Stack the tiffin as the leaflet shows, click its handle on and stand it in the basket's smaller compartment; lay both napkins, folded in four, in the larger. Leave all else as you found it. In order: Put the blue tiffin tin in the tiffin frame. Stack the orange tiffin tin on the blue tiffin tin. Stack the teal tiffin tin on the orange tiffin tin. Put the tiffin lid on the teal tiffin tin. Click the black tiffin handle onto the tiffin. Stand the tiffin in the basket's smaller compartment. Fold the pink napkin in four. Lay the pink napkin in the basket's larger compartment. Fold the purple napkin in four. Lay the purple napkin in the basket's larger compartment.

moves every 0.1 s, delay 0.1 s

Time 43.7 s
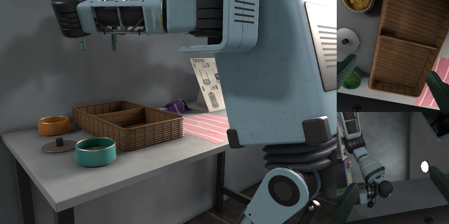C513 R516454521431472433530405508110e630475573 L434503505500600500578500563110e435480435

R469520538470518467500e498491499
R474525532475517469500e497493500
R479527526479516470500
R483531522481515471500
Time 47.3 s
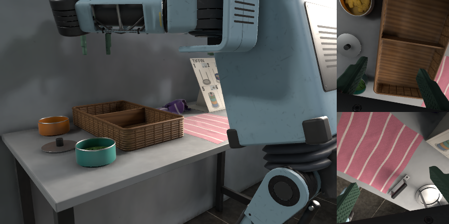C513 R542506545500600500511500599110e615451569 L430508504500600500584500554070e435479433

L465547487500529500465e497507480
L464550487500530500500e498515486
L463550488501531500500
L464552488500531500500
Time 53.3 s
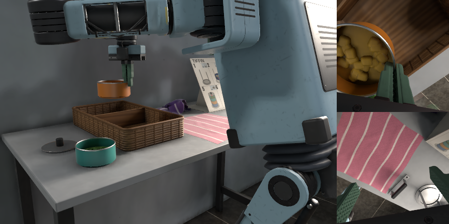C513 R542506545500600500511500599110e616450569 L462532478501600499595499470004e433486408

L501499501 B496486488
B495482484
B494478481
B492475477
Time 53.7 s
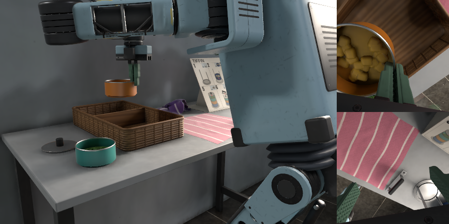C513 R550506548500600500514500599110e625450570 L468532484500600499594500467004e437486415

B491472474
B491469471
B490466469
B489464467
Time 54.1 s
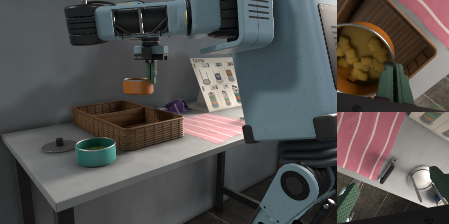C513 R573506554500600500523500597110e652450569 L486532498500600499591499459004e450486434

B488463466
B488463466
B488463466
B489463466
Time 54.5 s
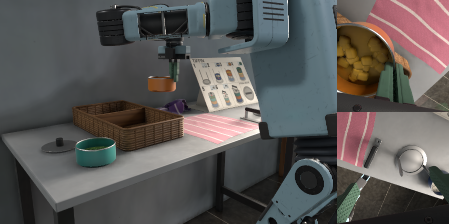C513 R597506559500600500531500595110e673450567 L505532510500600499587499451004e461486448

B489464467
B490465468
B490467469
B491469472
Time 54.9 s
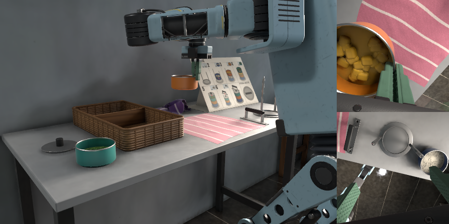C513 R623506562500600500541500591110e700450562 L527532522500600499582499442004e477486465

B492472475
B493476478
B494480481
B495484485
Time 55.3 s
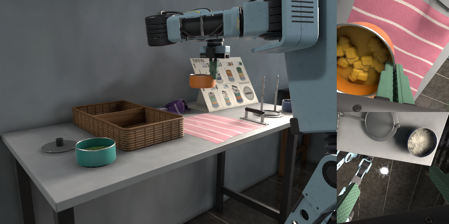C513 R644506562500600500548500588110e721450556 L545532530500600499577500436004e491486476

B496488489
B498493493
hold
hold
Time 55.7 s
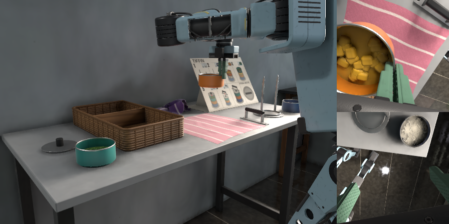C513 R654506561500600500551500586110e730450553 L554532533500600499575500433004e497486482

hold
hold
hold
R503507502500496500460
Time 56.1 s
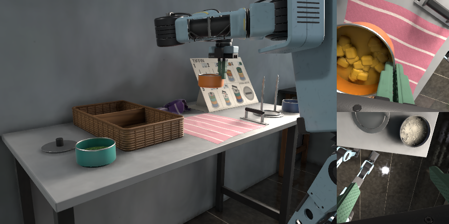C513 R653506562500600500551500586110e730450553 L553532533500600499575499433004e497486481

R504516505500491500460
R507528508500485500460
R511537511500479500460
R513545513499474500460e511524503
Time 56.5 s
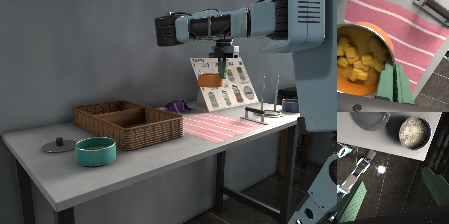C513 R655512564500600500539500592081e732455554 L553532533500600499575499433004e497486481

R514549514499471500461
R514550515500471500500
R514549514500472500500
R514547514500473500500
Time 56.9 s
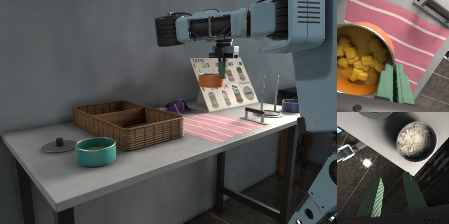C513 R661532570500600500500500600028e736466555 L553532533500600499575500433004e497486481

R512542513500475500500e503518501
R509531509500481500500
R506519506500488500500
R503509503
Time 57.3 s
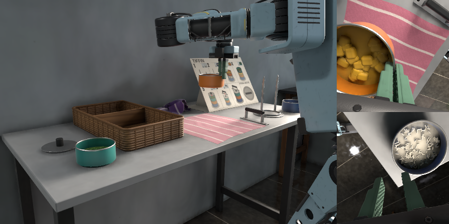C513 R666551575500600500463500593028e738475556 L553532533500600499575499433004e497487482

R501503500500498500500
hold
hold
hold
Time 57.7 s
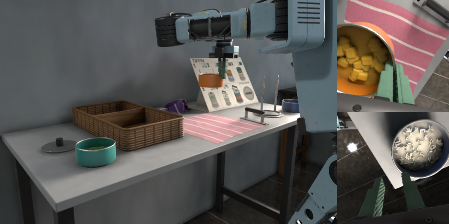C513 R666552576500600500460500592028e738476556 L553532533500600499575500433004e497487482

hold
R497505500
R493511499501501500500
R490519497
R489524497
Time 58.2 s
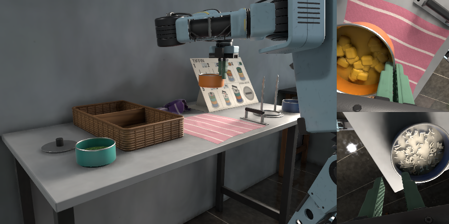C513 R664557575500600500461500592028e735478557 L553532533500600499575500433004e497487482

R492525498
R496523499
R499517500e494506502
R500511500
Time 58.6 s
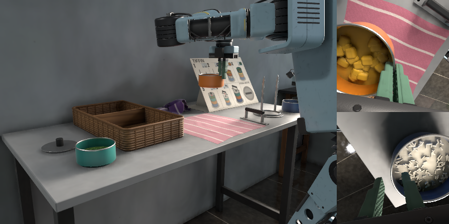C513 R661566575500600500461500592028e732482559 L553532533500600499575499433004e497487482

hold
R500502499
hold
R500500500500500500472
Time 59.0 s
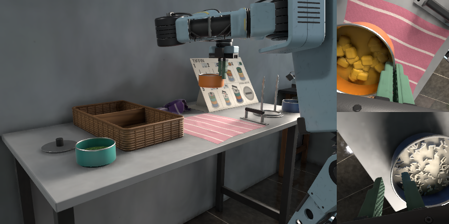C513 R661568575500600500461500592028e731483559 L553532533500600499575499433004e497487482

hold
hold
hold
hold
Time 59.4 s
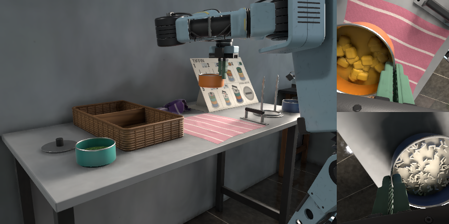C513 R661568575500600500461500592003e731483559 L553532533500600499575499433004e497486482

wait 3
R500494500
R500486500
R499474501
R498463501
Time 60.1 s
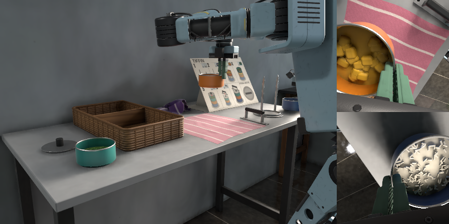C513 R661564575500600500461500592003e731482559 L553532533500600499575499433004e497487482

R495452501e502476498
R493446502500499500500e500473498
R491443502500498500500e498473498
R490443502500498501500e497474497
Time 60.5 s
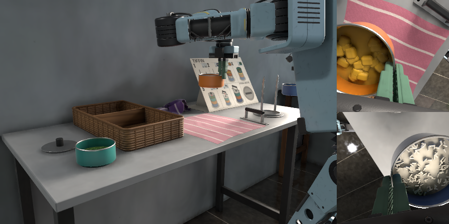C513 R659543575500600500460500592003e733473558 L553532533500600499575499433004e497487482

R488445503500498501500e493475498
R484448504500497500500e487475500
R474461504500496500500
R463473507501494500500
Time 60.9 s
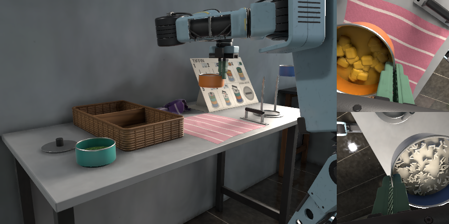C513 R654521576500600499456500590003e729462558 L553532533500600499575499433004e497486481

R453486509501492500500
R447497509500491500500e449497510
R450509509500491500500e450503508
R456519508501493501500e457510506
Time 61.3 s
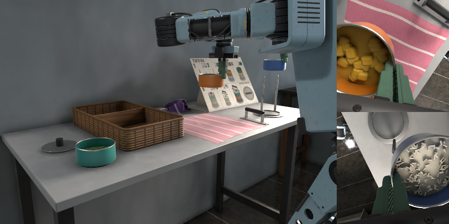C513 R633516580500600499446501584003e711459562 L553532533500600499575500433004e497487482

R468534505501495501500e469517505
R479545504501496501500
R486550503501497500500
R489548502501498500500
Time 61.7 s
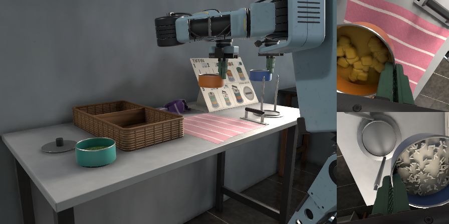C513 R620531582500600499440501580003e696465565 L553532533500600499575499433004e497486482

R493537501
R496524500501499501500
R498511500
hold
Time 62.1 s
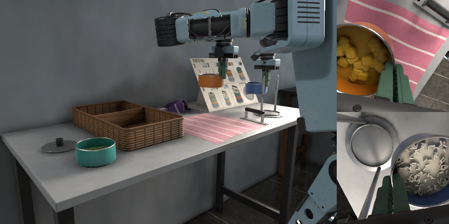C513 R617546583500600500438500579003e691475566 L553532533500600499575500433004e497486481

hold
hold
R501501496e501497500
R503503490e503497500
R504505481e506498500
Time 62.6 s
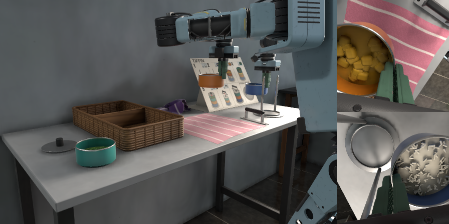C513 R618546581500600500438500579003e691475566 L553532533500600499575499433004e497486481

R506506474e507500501
R507509469e507501501
R507510468e506502501
R507512472e504503500
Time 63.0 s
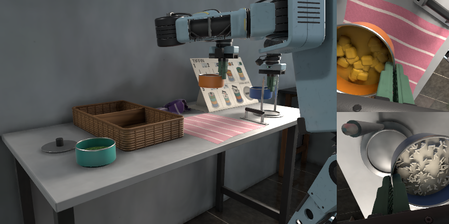C513 R620550570500600500438500579003e694475566 L553532533500600499575499433004e497487482

R507517475e503506500
R507519481e502509500
R507521486e502511501
R506519490e502510501
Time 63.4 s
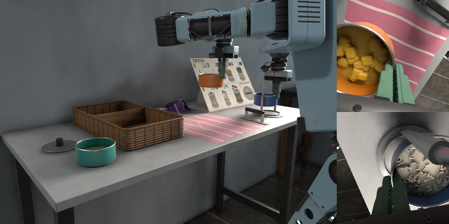C513 R623557561500600500438500579003e695477566 L553532533500600499575499433004e497486481

R506516492e502508500
R504509495e502504500
R503506496e502503500
Re501502500
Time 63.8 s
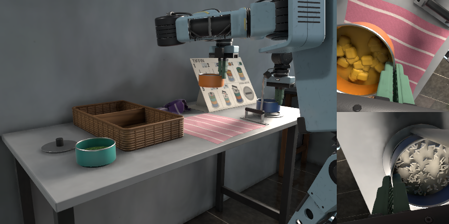C513 R625563558500600500439500579003e696481566 L553532533500600499575500433004e497486481

hold
R500499500
hold
R500500500
R500502500
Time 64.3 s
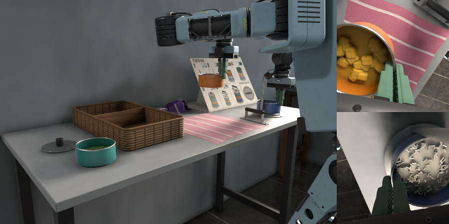C513 R625564557500600500438500579003e696481566 L553532533500600499575499433004e497486481

R500504500
R501505500
R501505500
R500505500
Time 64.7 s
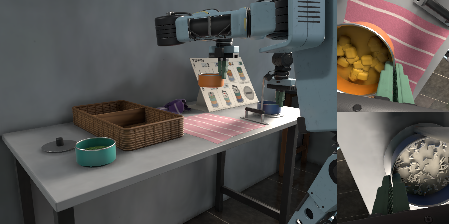C513 R625566557500600500438500579003e696482566 L553532533500600499575499433004e497486481

R500506500
R500499500500500500500
hold
hold
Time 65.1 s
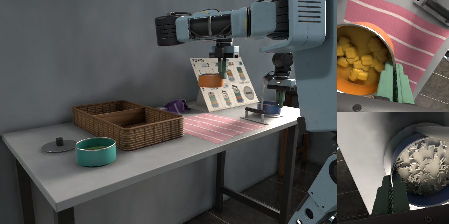C513 R625566557500600500438500579003e696483566 L553532533500600499575499433004e497486481

hold
hold
hold
R499500500499500500525
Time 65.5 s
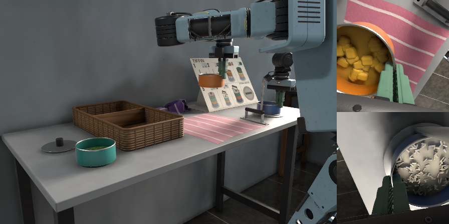C513 R625566557500600500438500579003e696483566 L553532533500600499575500433004e497486481

hold
R500501500
hold
hold
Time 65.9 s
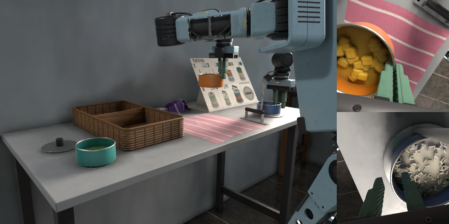C513 R625566557500600499438500579028e696483566 L553532533500600499575500433004e497486481

hold
R500498500
R500491500
R500479500
R500464500
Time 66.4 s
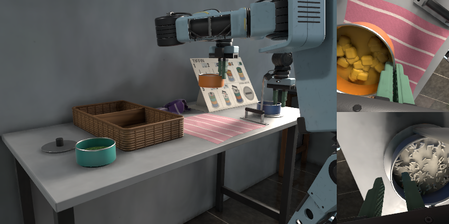C513 R625564558500600500438500579028e697482566 L553532533500600499575499433004e497486481

R499452500
R499445501e505466497
R500444501
R503445502500501500500
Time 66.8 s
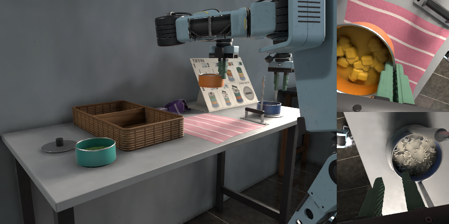C513 R625540558500600500438500579028e700468565 L553532533500600499575500433004e497486481

R510452505500504500512 L502500501
R523462513500510499500 L507500505
R538474520499515499500e538488493 L514501512501502501500
R549482526499518500500e548493490 L528503523501503501500
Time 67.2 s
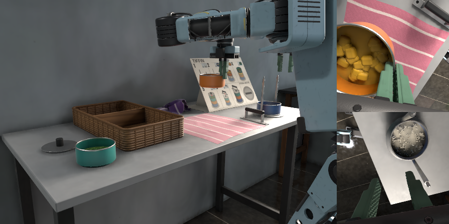C513 R632524561500600500446500584040e706461563 L555532535500600499574500433004e498486483

R554487529500521500500e551497487 L540504533501504500500
R556488530500522499500e549498484 L546505538501505500500
R555489529500522499500e547501482 L548507539500505500500
R554488528500521500500e541501481 L549506539501505500500
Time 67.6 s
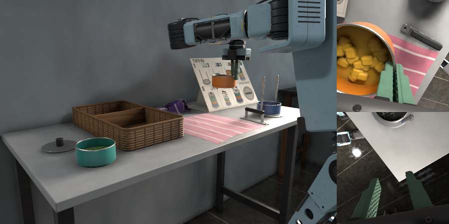C513 R655518573500600499475500597040e728459557 L572535548500600500570500428004e508489501

R551490526500520500500 L549507539501505500500
R539492520500515499500 L547507539501505500500
R525493514500510499500 L544505537501505500500
R511497507 L534504528
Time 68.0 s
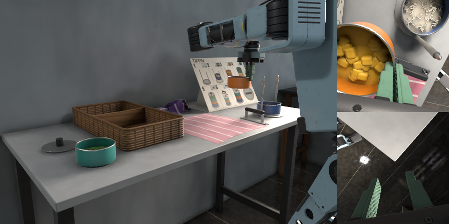C513 R674514583500600499500501600040e743461550 L593538564500600499564500423004e528491519

R503499502 L522502518501502500500
L510501509
hold
hold
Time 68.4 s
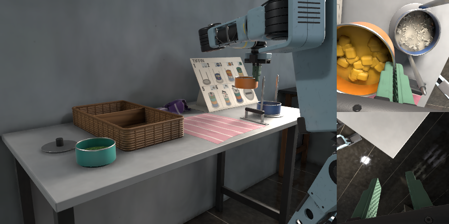C513 R676513584500600499502501600040e744461549 L602539571500600500562500422004e539491526

hold
L505501498
L512503496
L522507494e514501506
